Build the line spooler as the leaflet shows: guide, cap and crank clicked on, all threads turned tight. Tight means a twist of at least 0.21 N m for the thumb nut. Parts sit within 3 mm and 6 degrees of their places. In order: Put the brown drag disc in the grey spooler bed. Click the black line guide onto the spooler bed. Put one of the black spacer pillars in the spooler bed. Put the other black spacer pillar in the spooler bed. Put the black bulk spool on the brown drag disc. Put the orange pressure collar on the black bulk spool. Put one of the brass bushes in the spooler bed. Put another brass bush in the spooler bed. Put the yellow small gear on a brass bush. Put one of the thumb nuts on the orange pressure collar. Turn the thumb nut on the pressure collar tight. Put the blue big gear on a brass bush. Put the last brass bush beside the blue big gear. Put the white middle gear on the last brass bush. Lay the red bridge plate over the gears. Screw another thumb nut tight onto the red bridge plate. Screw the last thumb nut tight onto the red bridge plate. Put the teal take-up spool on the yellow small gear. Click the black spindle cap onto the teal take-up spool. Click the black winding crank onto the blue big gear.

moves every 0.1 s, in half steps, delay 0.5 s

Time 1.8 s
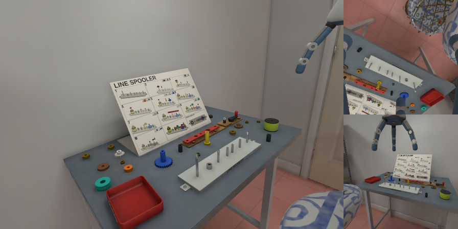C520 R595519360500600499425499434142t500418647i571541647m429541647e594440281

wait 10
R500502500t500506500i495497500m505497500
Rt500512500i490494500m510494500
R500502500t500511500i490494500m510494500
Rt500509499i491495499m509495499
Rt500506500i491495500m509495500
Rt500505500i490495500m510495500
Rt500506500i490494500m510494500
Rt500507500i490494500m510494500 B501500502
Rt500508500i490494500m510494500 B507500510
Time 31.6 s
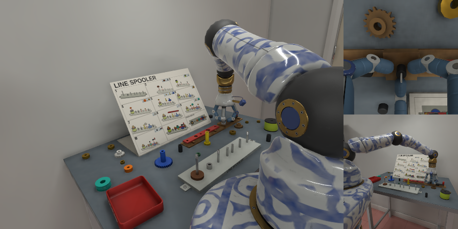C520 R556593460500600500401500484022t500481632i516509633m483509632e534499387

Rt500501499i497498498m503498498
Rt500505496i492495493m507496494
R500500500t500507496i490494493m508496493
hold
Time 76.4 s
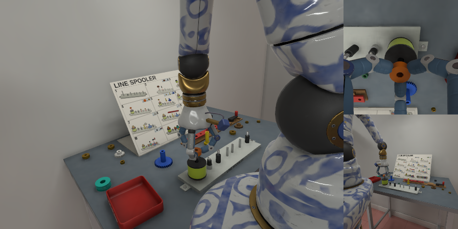C520 R512574367500600500402500483022t500480632i516509632m484509632e519444320

R500510500m505497497
R500510500
R500510500
R500512500
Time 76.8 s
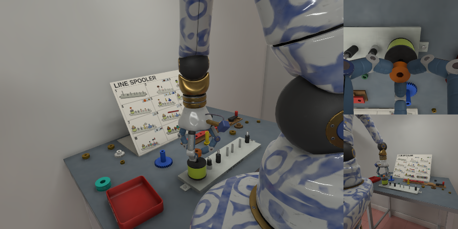C520 R512575367500600500401500483022t500480632i516509632m484509632e518445321

R500512500499500502500
R500510500
R500508500
R500508500
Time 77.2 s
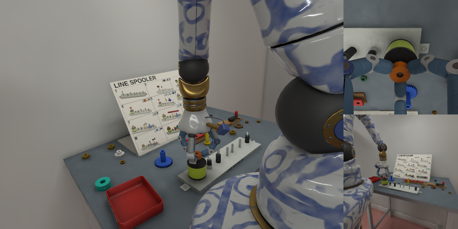C520 R512577367500600500402501483022t500480632i516509632m483509632e516445322

hold
R500502500
hold
hold
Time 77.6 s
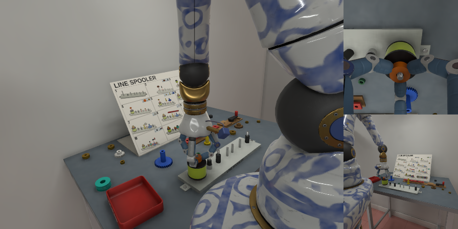C520 R512579366500600500402500483022t500480632i516509632m483509632e515446324

hold
Rt500502499i497498498m503498499
R499498502t500500499i499500500m501500500
R499496502t500499500i501500500m499500500
R500494500t500498500i501501500m499501500
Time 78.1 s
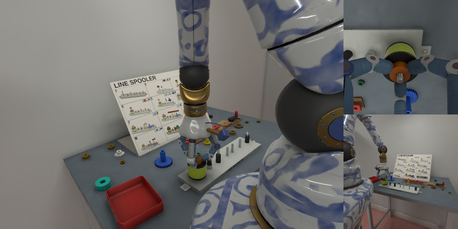C520 R512580366500600500401500483022t500480632i516509632m483509632e514447325

R500476500t500498500i502501499m498501499e508492477
R499454502t500497500i502502500m497501500
R492430502500496500500t500497500i503502500m497502500
R482424508499492497500t500502500i500500501m501500500
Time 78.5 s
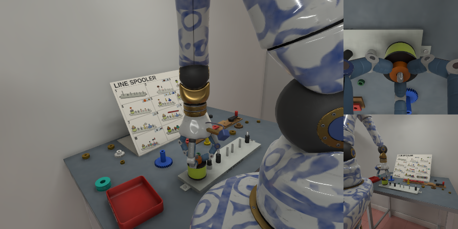C520 R512580367500600500401500483024t500479632i517509632m483509632e514447325

R453452522499490497500i499500500m501500500
R422490536499490497500
R405520543500488500500t500501501
R403530542500488500500m500500501e407546526
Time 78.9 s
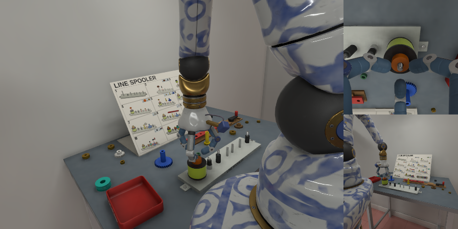C520 R512573367499600500402499482029t500476632i519511632m480510632e517445321

R406532541499488502500e414550527
R403532542501488503500
R405532543501488503500
R405532543501488503500
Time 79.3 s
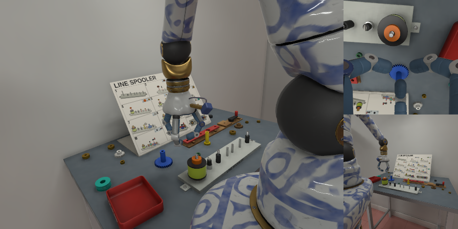C520 R500566372501600500403501475028t500478632i519511632m481511632e518444317

R405532543501488503500
R405534543501490503500e447564530
R408538540501490503500e449568529
R418542536501488503500
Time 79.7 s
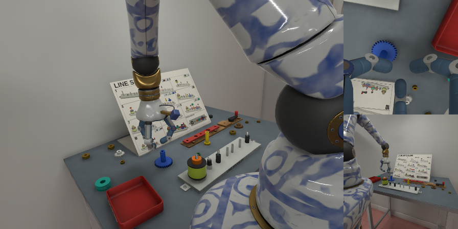C520 R483572380501600499405501468028t500478633i519511632m481511633e500454322

R439542527501490503500
R465538517501494503500
R484524507
R495508502502498501500
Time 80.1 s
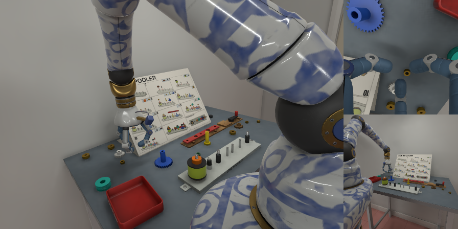C520 R461580390501600499409501460028t500478633i519511632m481511633e488467329

R498500499
hold
R500502500
R501518498501500503500
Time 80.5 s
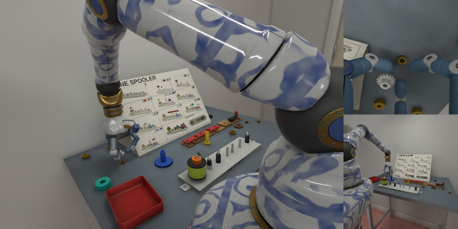C520 R450588395501600499411500454028t500478633i519511632m481511633e480479335

R501534498t500501500i499499501m501500500
R501540498t500502499i498498499m503498498
R498534499502500501500t500501500i499499500m501500500
R498520499
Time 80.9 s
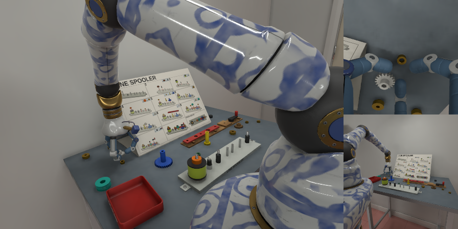C520 R449588395501600500411501454028t500478633i519511632m481511633e480480335

hold
hold
Rt500502500i498499500m502499500
R502502501t500504500i496498500m504497500
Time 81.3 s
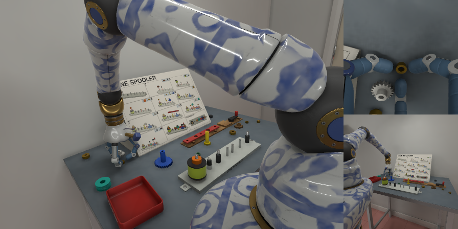C520 R449595395500600500411500453025t500480632i518510632m482510632e479482337

hold
Rt500504500i496498500m504497500
Rt500503500i496498500m504498500
R500502500t500503501m504498501
Rt500501500i501500500m500501500
Rt500501499i498499498m503499498
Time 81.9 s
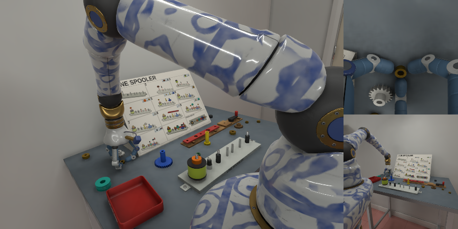C520 R449597395500600501411500453021t500482632i516509632m484510632e479483337

Rt500503497i494497496m506497495
Rt500504497i492495495m508495495
Ri493496496
Rm506496496
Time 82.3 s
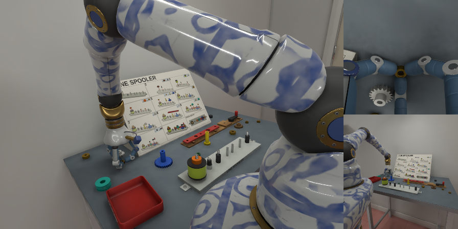C520 R449597395499600501411500453013t500486633i513507632m488507633e479483337

Rm506497496
hold
hold
R503482499t500503498i495497497m505497497
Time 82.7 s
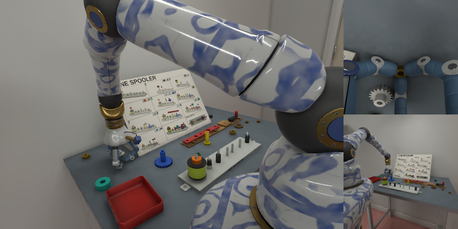C520 R449597395500600501411500453011t500486631i512507631m489506631e479483337

R509464500t500502499
R532446500500504500500i496498498m504498498
R559442497500508500500
R585452495500510500500i497498498m503499498
R600470497498512499500e542446494
R608482496498512499500t500502499e539456499
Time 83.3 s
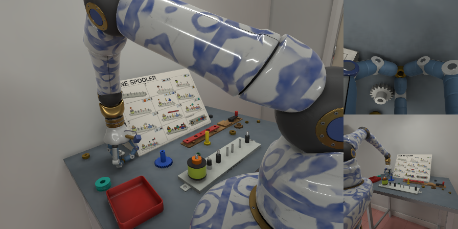C520 R450595395500600501412500453011t500486631i512507631m489506631e479483337

R610486496498512499500i497499498
R610486496498512499500
R610488496499512497500
R611488494499512497500
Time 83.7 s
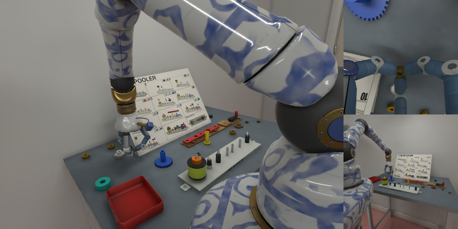C520 R463584394499600501409499458011t500486632i512506631m488506632e486471335

R610488496499512497500e544472507
R612488497500512500500e543476508
R610488496500512500500
R613488495499512497500
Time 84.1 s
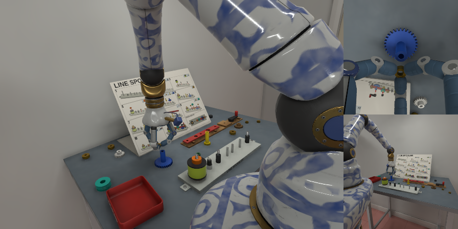C520 R486581393499600500406499467012t500485632i512507631m488506632e496462336

R610490496499512497500
R608494496499512497500
R602500498499512497500
R575512497498510499500
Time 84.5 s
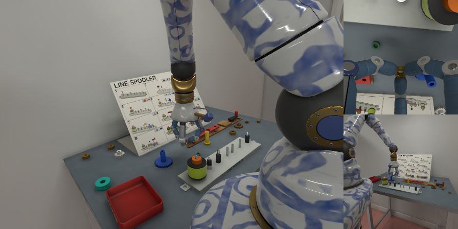C520 R509579392498600501403499475012t500485632i512507631m488506632e506455337

R549522498500508500500m502498499
R523518499
hold
hold
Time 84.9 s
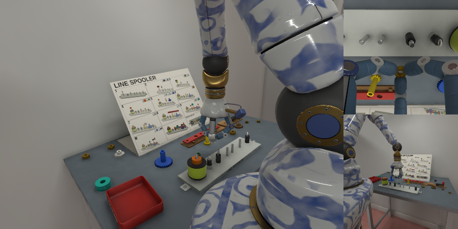C520 R533577391499600501401499484012t500485632i512507631m488506632e517451340

hold
R500500500
R500504500
R498508499501500498500
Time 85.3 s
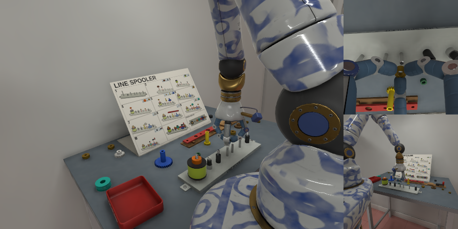C520 R542580390499600500401499489012t500485632i512507631m488506632e522452346

R497512501i498498499m504499498
R496512502
R497510501
R498510499e493506505
R500510500
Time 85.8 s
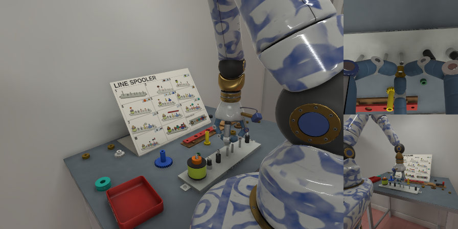C520 R541581390499600501401499488012t500485632i512507631m488506632e522452346

R499508502
R499506502502500501500
R500504500
R500504500
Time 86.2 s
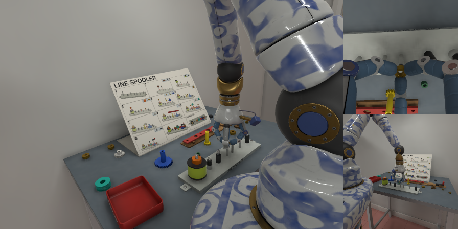C520 R541583390500600501401500488012t500485632i512507632m488507632e521453348

R500504500
R500508500
R500510500
R500512500
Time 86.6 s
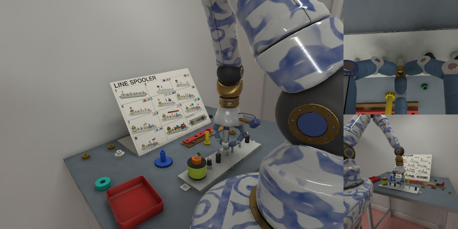C520 R541585391500600501401500488012t500485632i513507632m488507632e520454349

R500512500i497498498m502497498
R500512500
R500510500
R500510500
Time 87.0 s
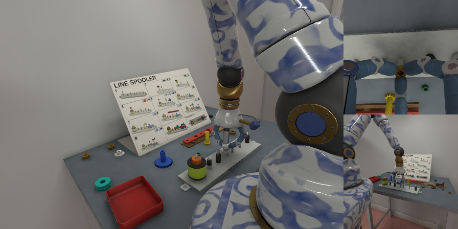C520 R541586391500600502401500488012t500485632i513507632m488507632e521455350

R500510500
R500512500
R500512500
R500510500
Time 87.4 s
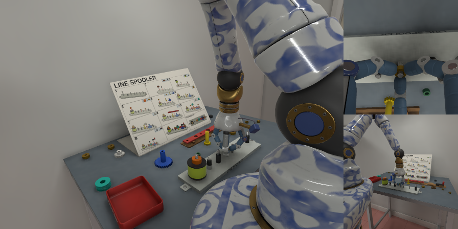C520 R541589391500600501401500488012t500485632i512506632m488506632e521456352

R500508500
R500506500
R500504500
Rm503499498
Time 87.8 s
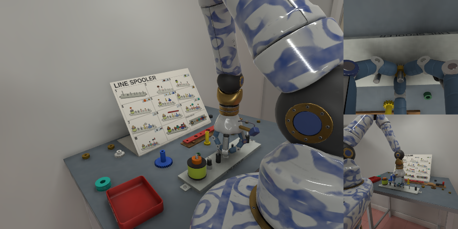C520 R541591391500600501401500488012t500485632i512506632m488506632e521458354

hold
hold
R500498500t500501499i498499499m502499499
Rt500499500i499500500m500499500
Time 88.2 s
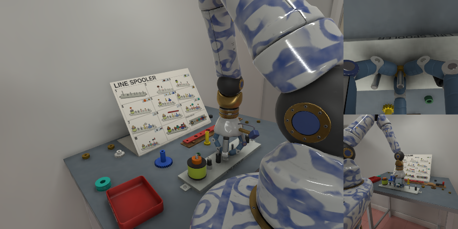C520 R541593391500600501401500488012t500485632i512506632m488506632e521459356

R500498500i501501500m499500500
R500494500t500498500i502501500m498501500
R500482500t500498500i502501500m498501500
R500464500t500497500i503501500m497502500
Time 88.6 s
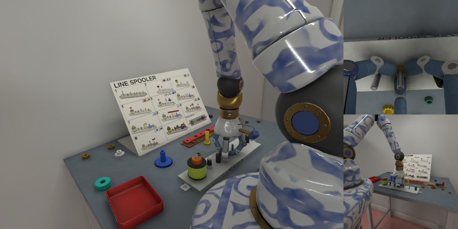C520 R541593390500600502401500488012t500485632i512506632m488506632e522459356

R500442500t500498500i502502500m497502500
R505432503t500498500i502502500m497502500e491470447
R517442526t500497500i503503500m496503500e494486474
R532462553e501504510
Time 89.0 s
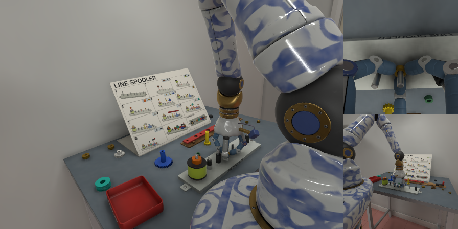C520 R541592390500600501401500488015t500483632i514507632m487506632e521458355

R543484570498506499500i502501501
R547498575499514497500
R546504577501524498500
R546506577500532500500
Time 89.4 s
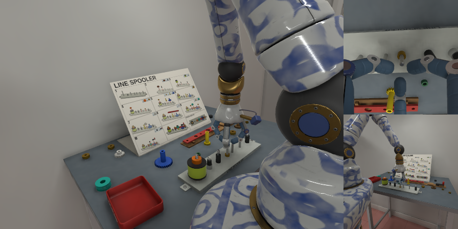C520 R542580391499600502401500488022t500481632i516509632m483509632e521453347

R547508575500536500500
R547508575500538500500
R547508575502538501500e510554556
R548506578502538501500
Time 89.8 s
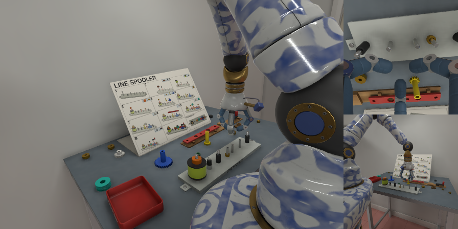C520 R550577406500600501400500495027t500478632i519511633m481511632e521456353

R546508577503538499500
R547508575503538499500
R546508574502538501500
R546508577502536501500
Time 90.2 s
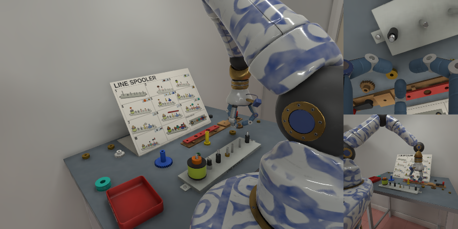C520 R560579422500600500402500522027t500478632i519511633m481511632e523466366

R546508577501536498500
R546510574503538499500
R543514570502536501500
R538520563502530501500
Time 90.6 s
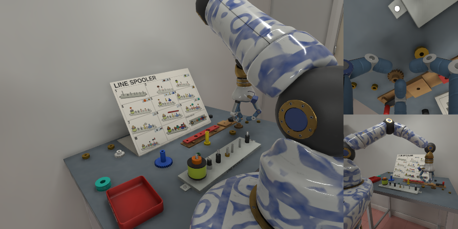C520 R570581438500600500412500548027t500478632i519511633m481511632e527479377

R527526545503518499500
R515528527
R507518513
hold
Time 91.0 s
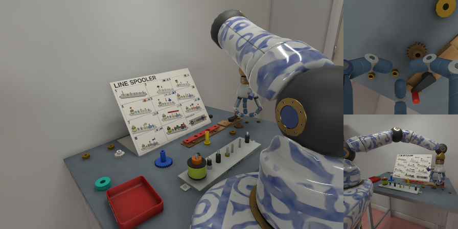C520 R580583454501600499428501569027t500478632i519511633m481511632e538494386

hold
hold
hold
R495516504
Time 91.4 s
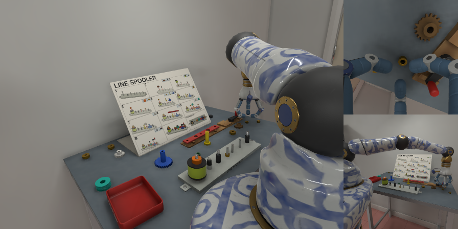C520 R585588462501600499436501577027t500478632i519511633m481511632e549507391

R493534508501500503500t500501501i499500500m502500501
R496542507t500502500i497498498m503499499
R499536502t500501500i499500500m501500500
R500522500
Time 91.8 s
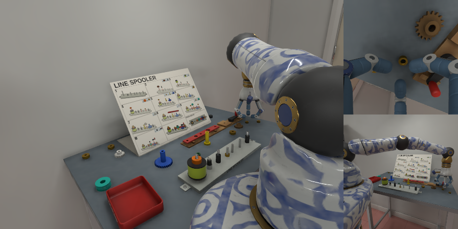C520 R585588462501600500436501577027t500478632i519511633m481511632e550508391

R500508500e494508499
R500500500
hold
Rt500502500i498499500m502499500
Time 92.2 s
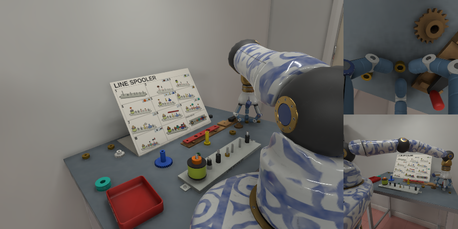C520 R584595463500600500436500577024t500480632i517510632m482510632e551512391

Rt500504500i496497500m504498500
R500502500
Rt500504500i496497500m504498500
Rt500503500i496498500m504498500
